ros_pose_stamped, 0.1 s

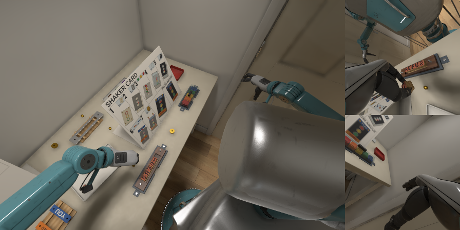R 398 -522 931, 29 -25 -92, 95 -7 32, 96, tips 15 -12 123, 21 106 124, 4 106 125. L 404 162 905, 31 -9 -95, 43 90 5, 7, tips 16 -31 124, 16 -61 126, 7 -45 63. Base. Camera 167 146 1528, 43 -33 -84, -55 -83 4
right_pose: {position: {x: 0.3984, y: -0.5218, z: 0.9307}, orientation: {x: 0.731, y: 0.654, z: 0.024, w: 0.195}}
right_gripper: {position: 0.0960}
right_thumb: {thumb_x: 0.0151, thumb_y: -0.0120, thumb_z: 0.1231}
right_index: {index_x: 0.0212, index_y: 0.1057, index_z: 0.1242}
right_middle: {middle_x: 0.0041, middle_y: 0.1064, middle_z: 0.1253}
left_pose: {position: {x: 0.4037, y: 0.1625, z: 0.9046}, orientation: {x: 0.221, y: 0.961, z: -0.010, w: 0.164}}
left_gripper: {position: 0.0068}
left_thumb: {thumb_x: 0.0157, thumb_y: -0.0312, thumb_z: 0.1242}
left_index: {index_x: 0.0162, index_y: -0.0607, index_z: 0.1256}
left_middle: {middle_x: 0.0067, middle_y: -0.0452, middle_z: 0.0626}
base: {forward: 0.0000, left: 0.0000, turn_left: 0.000}

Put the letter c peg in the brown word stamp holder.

right_pose: {position: {x: 0.3983, y: -0.5219, z: 0.9308}, orientation: {x: 0.731, y: 0.654, z: 0.025, w: 0.195}}
right_thumb: {thumb_x: 0.0150, thumb_y: -0.0120, thumb_z: 0.1231}
right_index: {index_x: 0.0212, index_y: 0.1056, index_z: 0.1243}
right_middle: {middle_x: 0.0040, middle_y: 0.1063, middle_z: 0.1253}
left_pose: {position: {x: 0.3962, y: 0.1272, z: 0.9016}, orientation: {x: 0.367, y: 0.915, z: -0.018, w: 0.166}}
left_gripper: {position: 0.0000}
left_thumb: {thumb_x: 0.0172, thumb_y: -0.0422, thumb_z: 0.1212}
left_index: {index_x: 0.0175, index_y: -0.0503, index_z: 0.1220}
left_middle: {middle_x: 0.0067, middle_y: -0.0453, middle_z: 0.0625}
base: {forward: -0.0001, left: -0.0001, turn_left: 0.000}
